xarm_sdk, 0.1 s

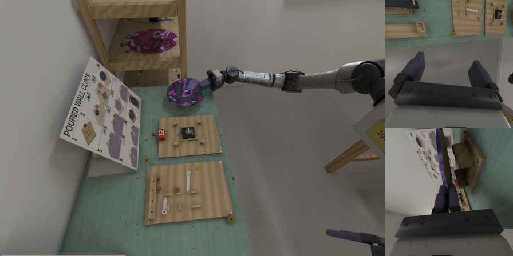R 533 -588 61, 96 25 -10, -10 -2 -100, 6. L 467 191 274, 43 -39 -81, -35 -90 25, 94. Base. Camera 719 145 659, -11 -61 -79, -98 18 1
right.set_servo_cartesian([532.9, -588.5, 60.6, -95.6, 0.3, -75.7])
right.set_gripper_position(53)
left.set_servo_cartesian([466.6, 191.0, 274.2, 162.8, -32.0, -12.0])
left.set_gripper_position(850)
base.move(0.0, 0.0, 0.0)

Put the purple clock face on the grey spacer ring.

right.set_servo_cartesian([536.8, -558.2, 73.6, -95.3, 0.3, -77.8])
right.set_gripper_position(4)
left.set_servo_cartesian([466.5, 190.9, 274.1, 162.8, -32.0, -12.0])
base.move(-0.1, 0.1, 0.0)
